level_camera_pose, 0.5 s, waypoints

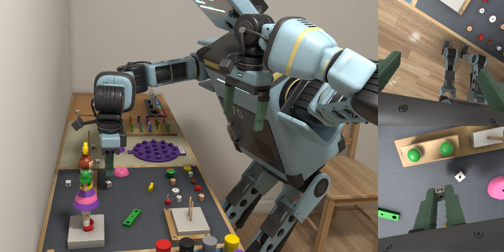R -183 507 953, -1 100 0, -25 0 97, 13. L 154 296 876, 0 100 0, -50 0 86, 110. Base. Camera 576, 3 35 94, 100 -8 0
R454627488499600500475500597013 L538574469500600500450500586110 B500500500

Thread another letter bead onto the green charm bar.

R451619519500600500475500597007
